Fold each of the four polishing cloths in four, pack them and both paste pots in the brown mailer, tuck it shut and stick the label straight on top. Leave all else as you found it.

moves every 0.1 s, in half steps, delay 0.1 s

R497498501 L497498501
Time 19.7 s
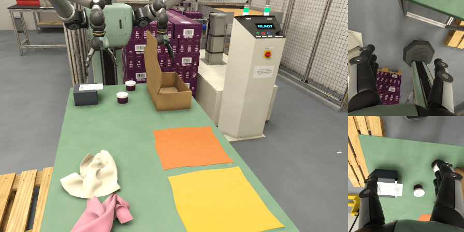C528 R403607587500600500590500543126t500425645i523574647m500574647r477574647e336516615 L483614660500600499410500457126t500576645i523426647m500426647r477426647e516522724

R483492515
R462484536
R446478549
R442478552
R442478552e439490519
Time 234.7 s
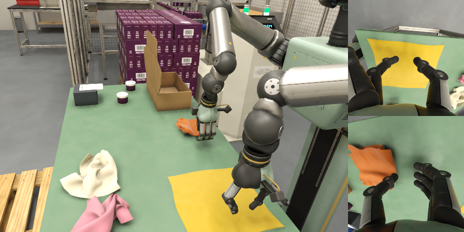C528 R532634465495598518525519405035t500473645i523525647m500525646r477525646e544525515 L547622361500600500403500474032t500526645i523397629m500476646r477398629e616526342

R505480487493500497500
R504478489492500499500
R504478491492500499500
R504478491493500497500e504488510
R503478493494500498500
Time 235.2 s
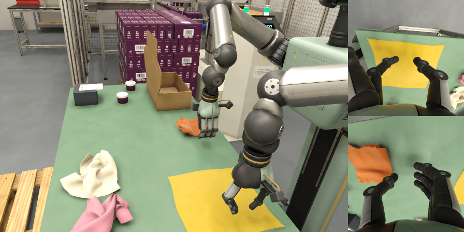C528 R533629462497599512526512404035t500473645i523525647m500525646r477525646e545524518 L547622361500600500403500474032t500526645i523397629m500476646r477398629e616526342

R501480496494500498500
R503486499
R502492501
hold
hold
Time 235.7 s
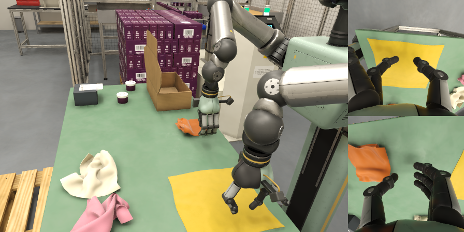C528 R533626460498600509526509404035t500473645i523525647m500525646r477525646e546521520 L547622361500600500403500474032t500526645i523397629m500476646r477398629e616526342

hold
Rt500493503i500511502m500507502r500510502
Rt500479505i500537502m500523504r500532503
Rt500461502i500554495m500536502r500562492
Rt500461499i500557486m500539498r500560486
Rt500468496i500544481m500529496r500541484
Rt500482496i500523488r500516491
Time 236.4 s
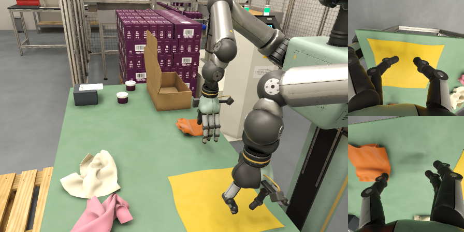C528 R533626460498600509526509404108t500438649i523583642m500564649r477587641e546521520 L547622361500600500403500474032t500526645i523397629m500476646r477398629e616526342

Rt500491497i500513490r500507494
Rt500496498r500505496
R502498501t500499499m500499500r500508493
R501498496497494501500t500504499m500495500
R502498490497488501500t500507500m500492500 L501502503
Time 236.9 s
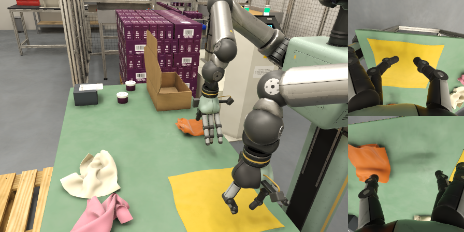C528 R533626460498600509526509404126t500426645i523602630m500574647r477598634e546521520 L547622361500600500403500474032t500526645i523397629m500476646r477398629e616526342

R503496482498482499500t500510500m500490500 L501504503
R502496475499478497500t500510500m500490500 L501506503e493516495
R502496475498476499500t500509499m500489499 L502506501e492522493
R502496475496474499500t500507499m500490499 L502506501e493518495
R502496475496474499500t500506500m500490500 L503506503e494510498
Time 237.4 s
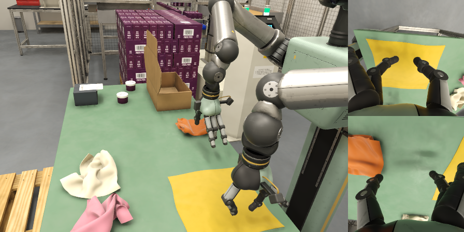C528 R533625454497600506544507411100t500439645i523602629m500557647r477600631e547521515 L547624361500600500403500474032t500526645i523397629m500476646r477398629e615529341

R501496477496474499500t500506500m500490500 L503506503e494506500
R503496477498474499500t500507500m500489500 L501506503e491506501
R501498477498474499500t500508500m500488500 L501506503
R502498475496474499500t500509500m500488500 L501506503
R501498477497474497500t500509500m500488500 L501506503
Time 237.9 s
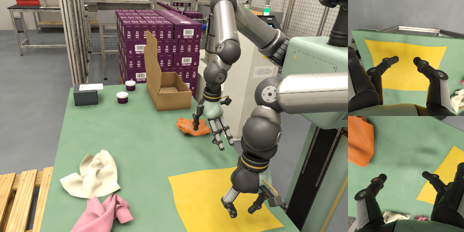C528 R533625446498600504565504425075t500448645i523603629m500541647r477600631e548520510 L547626361500600500403500474032t500526645i523397629m500476646r477398629e615531340

R500498478498476499500t500509500m500488500 L501506503
R503500477498476499500t500509500m500488500 L501506503
R501498477496474499500t500509500m500495500 L501506503
R501498477496474499500t500509500m500495500 L501506503
R500498478498474499500t500510500 L501506503
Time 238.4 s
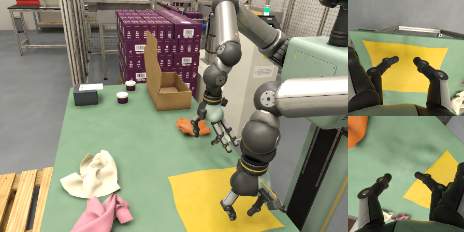C528 R533624440499600501580502440050t500459645i523603629m500526647r477600631e548521506 L547628361500600500403500474032t500526645i523397629m500476646r477398629e614532340

R502500479498474499500t500511500e509498473 L501506503
R502500479498474499500t500502500m500498500r500502498 L501506503
R500500478500474500500t500507498i500498502m500488497r500501499 L503504503
R500500478500476500500t500502499i500500501m500499500r500502498 L503504503
R500502478499476502500t500506500m500502501 L501506503
